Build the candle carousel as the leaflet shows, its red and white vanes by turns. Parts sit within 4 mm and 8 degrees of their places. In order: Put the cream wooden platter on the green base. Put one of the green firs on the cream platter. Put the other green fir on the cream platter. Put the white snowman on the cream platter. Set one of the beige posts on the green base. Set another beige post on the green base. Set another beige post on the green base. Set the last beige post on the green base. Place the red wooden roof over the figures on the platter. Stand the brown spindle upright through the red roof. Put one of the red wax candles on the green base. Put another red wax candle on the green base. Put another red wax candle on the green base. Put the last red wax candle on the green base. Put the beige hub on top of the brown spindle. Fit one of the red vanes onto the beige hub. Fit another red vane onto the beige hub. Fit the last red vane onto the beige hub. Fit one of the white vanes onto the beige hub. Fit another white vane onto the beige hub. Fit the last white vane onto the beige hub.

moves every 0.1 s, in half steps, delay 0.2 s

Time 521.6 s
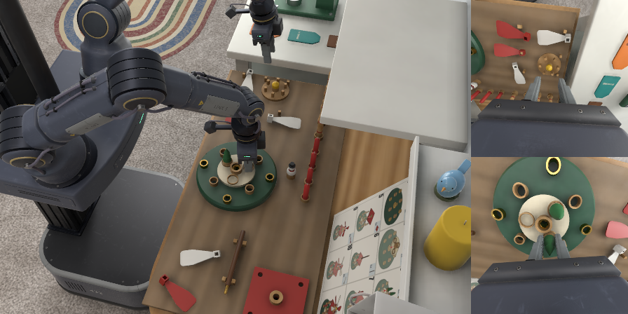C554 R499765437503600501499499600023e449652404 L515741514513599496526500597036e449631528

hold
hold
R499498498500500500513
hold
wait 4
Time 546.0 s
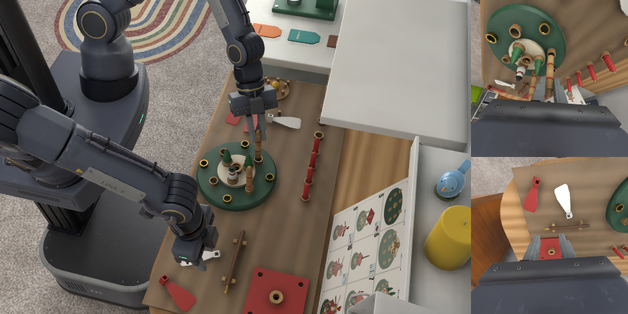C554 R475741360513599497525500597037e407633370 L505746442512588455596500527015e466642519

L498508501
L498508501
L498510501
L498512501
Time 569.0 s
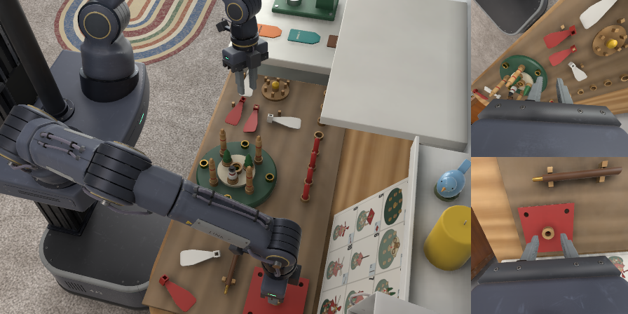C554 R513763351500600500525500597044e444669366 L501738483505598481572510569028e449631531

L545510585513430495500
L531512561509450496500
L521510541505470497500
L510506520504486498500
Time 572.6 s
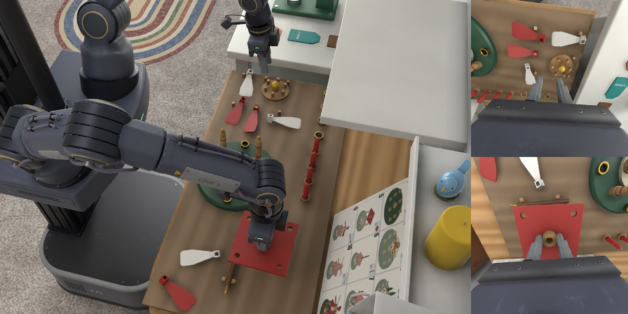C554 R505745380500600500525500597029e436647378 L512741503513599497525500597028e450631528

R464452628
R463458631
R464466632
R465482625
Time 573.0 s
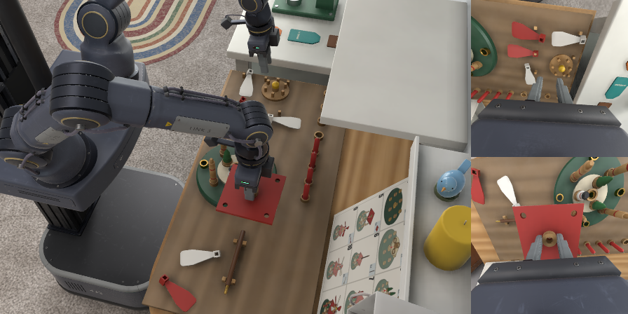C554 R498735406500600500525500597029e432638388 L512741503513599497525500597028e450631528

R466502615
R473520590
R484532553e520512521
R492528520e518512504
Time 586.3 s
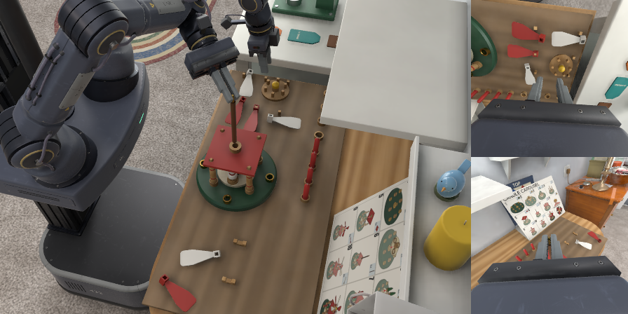C554 R491699434545543422413500450006e432634421 L512741503513599497525500597028e450631528

R498512496
R497508499
R497510499
R497512499
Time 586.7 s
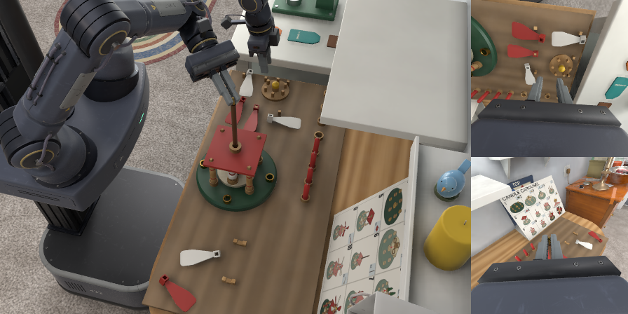C554 R491701434545542421413500450006e433635421 L512741503513599497525500597028e450631528

R496510497
hold
hold
hold
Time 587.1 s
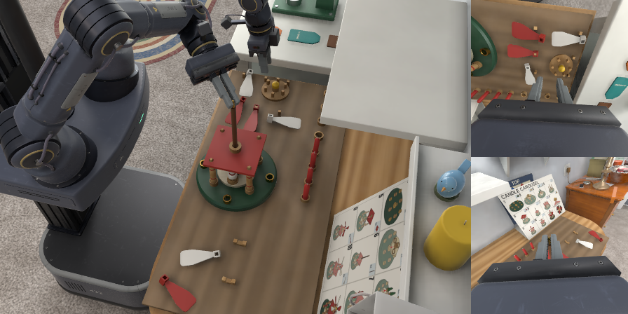C554 R491703434545542421413500450006e434636422 L512741503513599497525500597028e450631528

R497520499
R497544499
R499564498
R499572498
R497570499
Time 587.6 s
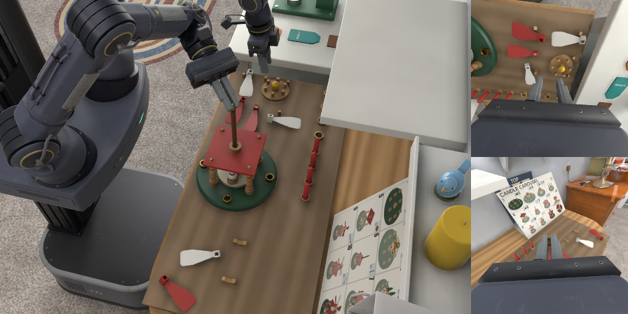C554 R491707434545542421413500450006e436637423 L512741503513599497525500597028e450631528

R497560499
R497540499
R497526499
R497516499
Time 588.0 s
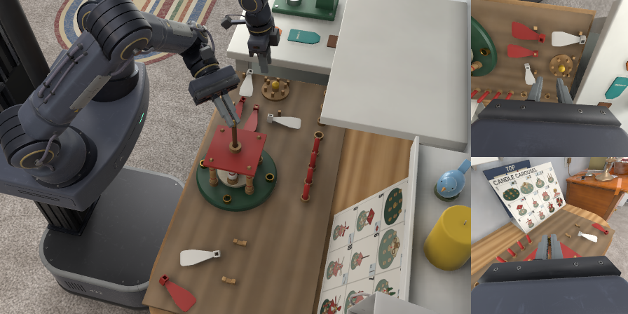C554 R491722434545542421413500450006e442645428 L512741503513599497525500597028e450631528

R499514498e513514498
R499518498
R497522499
R497522499
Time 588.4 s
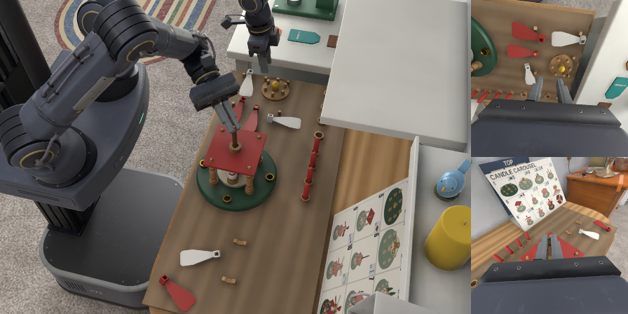C554 R491726434545542421413500450006e444647428 L512741503513599497525500597028e450631528

R497518499
R499510498
hold
R497500499
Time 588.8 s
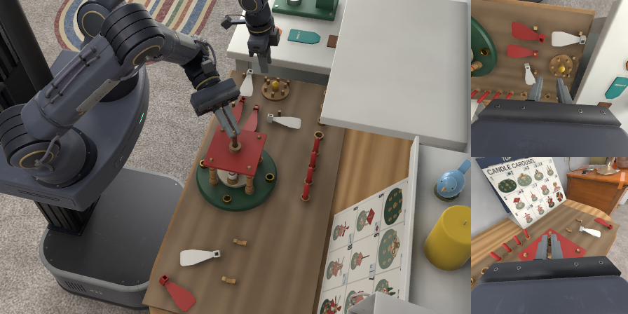C554 R491731434545542421413500450006e446649429 L512741503513599497525500597028e450631528

hold
R497498499500500500513
hold
hold
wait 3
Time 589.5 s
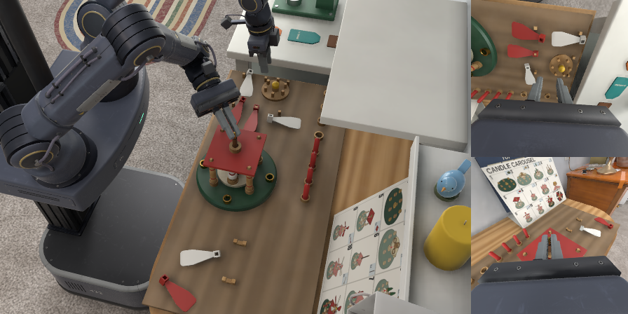C554 R491731434545542421413500450008e446649429 L512741503513599497525500597028e450631528

R497496499
R497478499
R495456498501498502500
R482434500507494505500
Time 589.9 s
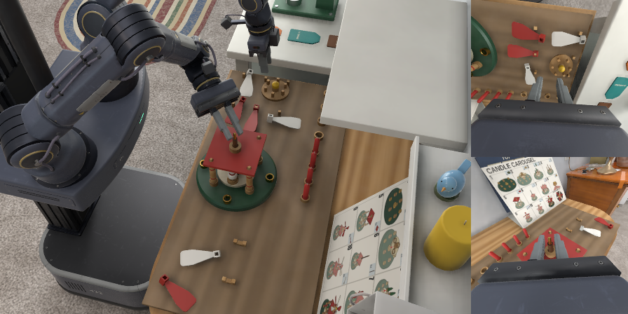C554 R491731434545542421413500450019e446649429 L512741503513599497525500597028e450631528

R473430500515490512500
R484472490532476529500
R511532477547466539500
R552570465547464539500
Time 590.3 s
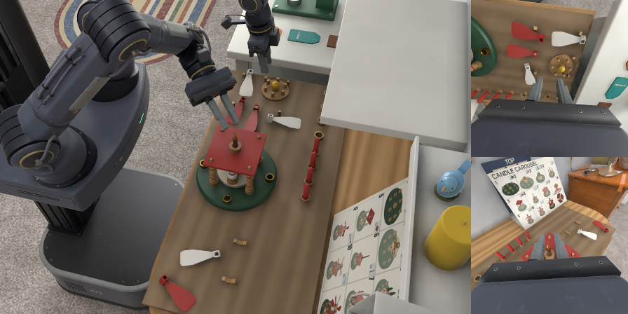C554 R488718434547550427416499446019e436638418 L512741503513599497525500597028e450631528

R583574465537470529500e525534402
R605570463530476520500
R609566463526480516500
R614562463522482513500
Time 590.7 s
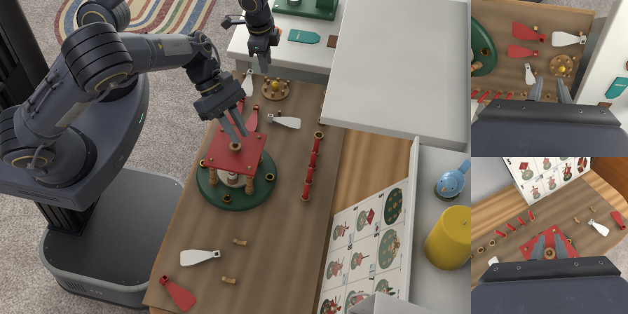C554 R497729428545577454430498429019e437639401 L512741503513599497525500597028e450631528

R612560464519484511500
R605558465515486508500
R591552472514488506500
R564542481
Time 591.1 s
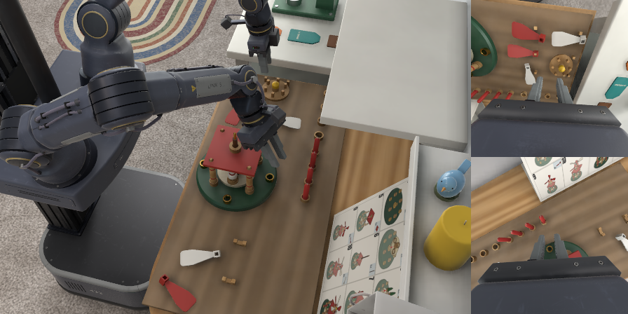C554 R523744420540588475441504420019e449656389 L512741503513599497525500597028e450631528

R538532487
R515518495500498500500
hold
hold
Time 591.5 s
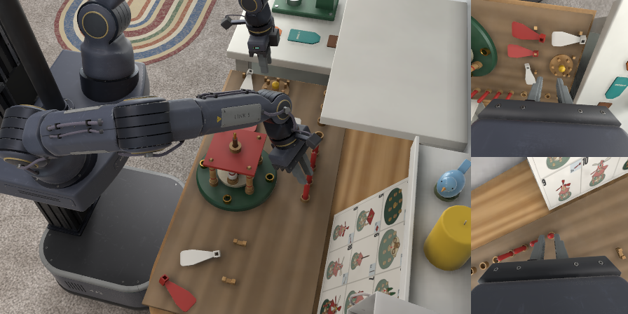C554 R534751416539590481444507418019e453664388 L512741503513599497525500597028e449631528

R498498501
R500500500500500500509
R500510500502502504500
R500522500503502510500
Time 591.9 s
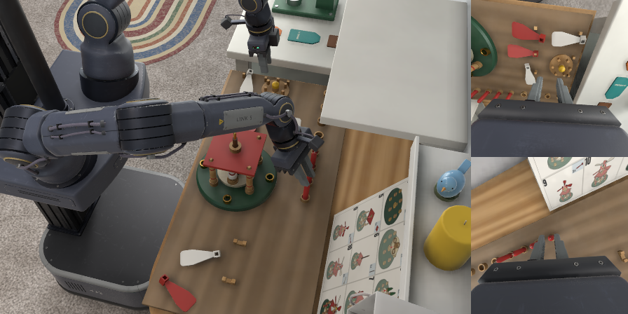C554 R535752416539590481444507417019e453665388 L512741503513599497525500597028e449631528

R500538500505502518500e522550500
R500548500505500524500
R499544498507500523500
R497530499506500517500
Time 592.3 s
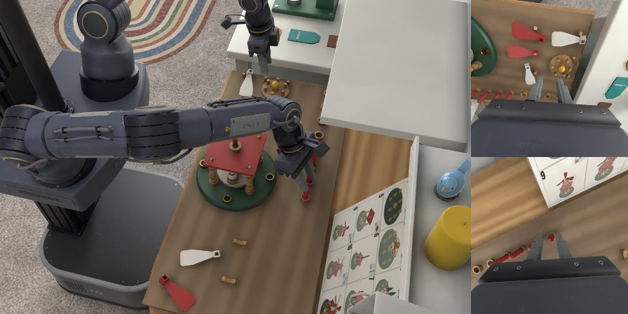C554 R536759416528595484443503418028e457673388 L512741503513599497525500597028e450631528

R496514500502500508500
hold
hold
hold
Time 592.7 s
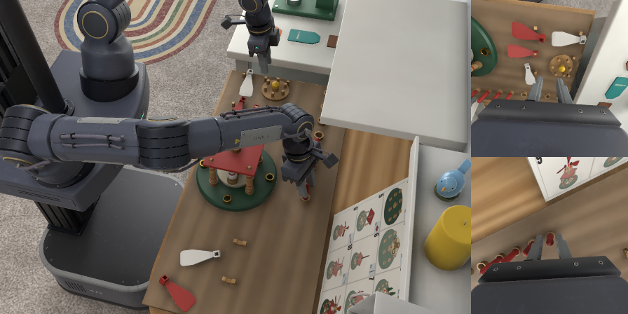C554 R535764416520597486443500418028e459678389 L512741503513599497525500597028e450631528

R499498498500500500480
hold
hold
hold
hold
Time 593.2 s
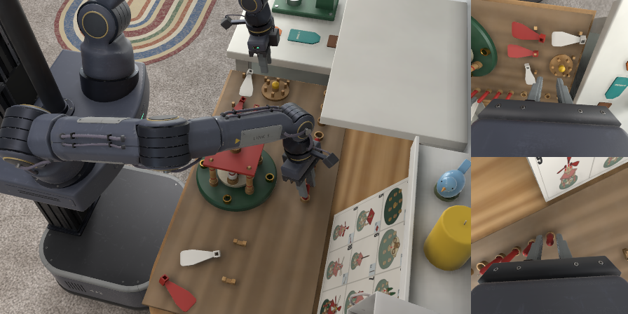C554 R536764416520597486443500418017e459678389 L512741503513599497525500597028e450631528

hold
R498496501
R498478501502500499494
R493456504502498499500
R464444518500484500500
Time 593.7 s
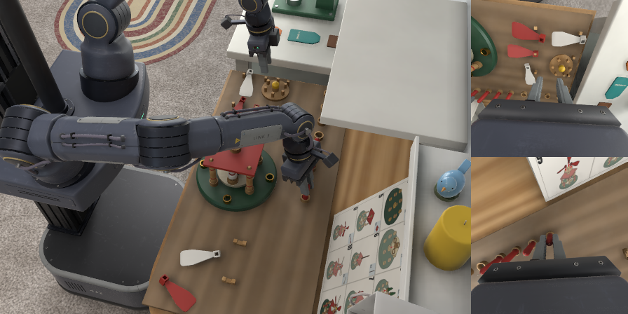C554 R536763416520597486443500418013e459678389 L512741503513599497525500597028e450631528

R429446538500468500500
R406462549501458502500
R404480550499460503500
R426498540499468503500e479476481
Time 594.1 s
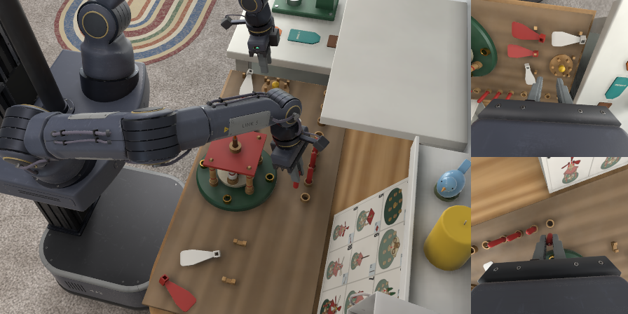C554 R524753423523597490459500409013e453666385 L512741503513599497525500597028e450631528

R452506524500480500500
R476508510
hold
hold
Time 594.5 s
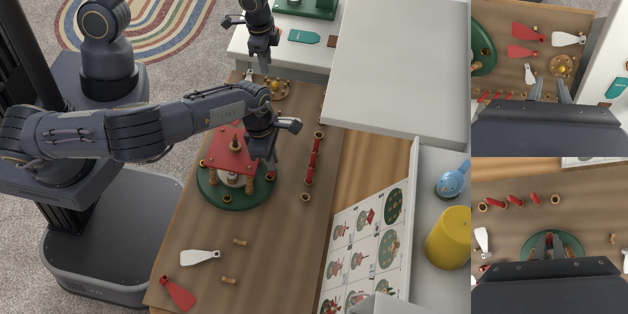C554 R513753428524597493474500403013e450662382 L512741503513599497525500597028e450631528

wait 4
R500498500
hold
R498498501
hold
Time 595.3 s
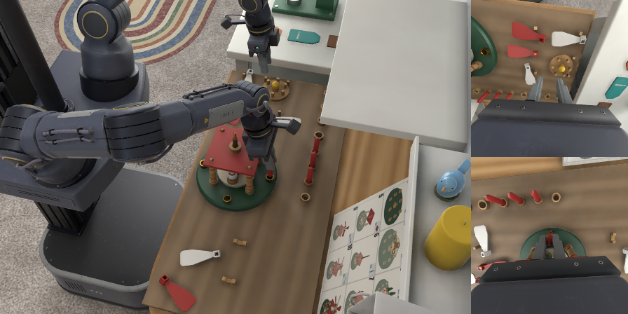C554 R513753429524597493474500404013e450662383 L512741503513599497525500597028e450631528

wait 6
R497504499
R496510497
R496512497503498501500
R498508496
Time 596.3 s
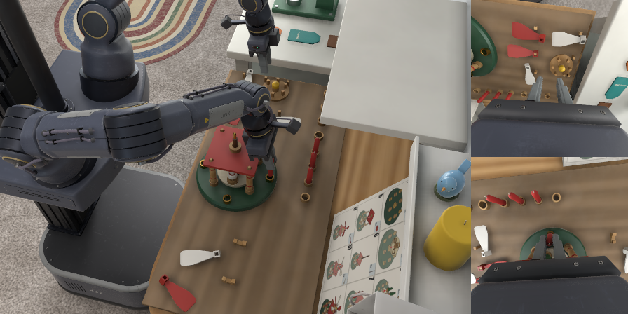C554 R513753429524597493474500404013e450662383 L512741503513599497525500597028e450631528

R499508498500500500500
R497512499
R498514501
R497516499
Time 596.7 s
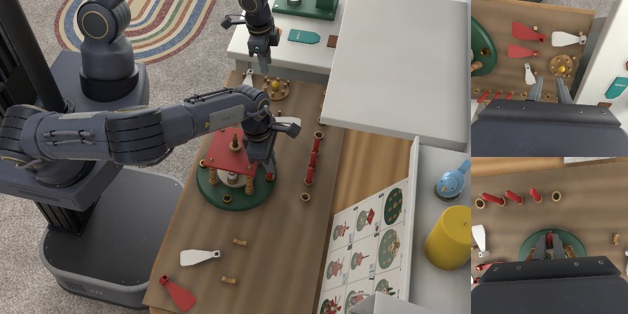C554 R513756428523597494474500403013e450663382 L512741503513599497525500597028e450631528

R497516499
R499516498
R499508498
R499500498
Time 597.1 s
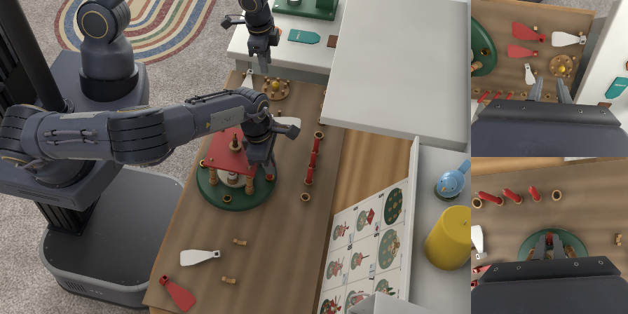C554 R513758429523597494474500403013e451664383 L512741503513599497525500597028e450631528

hold
hold
R497498499500500500513
hold
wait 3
